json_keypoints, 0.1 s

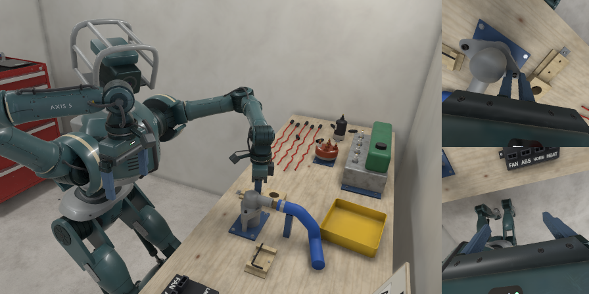R 270 -265 1060, 0 0 -100, 0 -100 0, 110. L 483 106 871, 0 1 -100, -32 95 0, 14. Base. Camera 735 -789 1480, -36 83 -43, 91 41 3
{"right": {"points": [269.5, -264.8, 1179.7, 269.5, -199.8, 1059.7, 269.6, -329.8, 1059.7]}, "left": {"points": [482.1, 105.1, 990.8, 477.1, 122.0, 870.9, 488.1, 89.5, 870.8]}, "base": [0.0, 0.0, 0.000]}

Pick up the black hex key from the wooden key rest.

{"right": {"points": [269.6, -265.1, 1179.8, 269.6, -200.1, 1059.8, 269.8, -330.1, 1059.7]}, "left": {"points": [482.5, 106.0, 1000.8, 477.5, 122.9, 880.9, 488.5, 90.5, 880.8]}, "base": [-0.1, -0.1, 0.000]}
